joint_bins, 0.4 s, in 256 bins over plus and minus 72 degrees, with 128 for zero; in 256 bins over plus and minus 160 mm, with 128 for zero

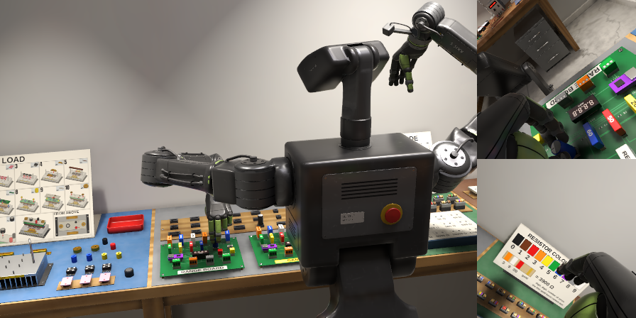R joints 132 57 -82 99 -85 102 -138, 423 -285 469, 0 0 -100, 100 0 0, 96, tips 15 -12 123, 21 106 124, 4 106 125, -13 107 122, -28 104 102. L joints 85 46 -103 82 112 -104 -143, 401 292 48, -2 -1 -100, 100 2 -2, 8, tips 16 -35 123, 23 -58 125, 7 -59 124, -10 -43 56, -22 -41 51. Torso joints 445. Base. Camera -997 371 753, 94 -11 -31, -13 -99 -5

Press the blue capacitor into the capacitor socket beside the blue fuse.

128 128 128 128 128 128 128 255 128 128 128 128 128 128 128 128 128 128 128 128 128 128 128 128 128 128 128 128 128 128 0 128 128 128 128 128 128 128 128 128 128 128 128 128 128 128 128 128 128 128
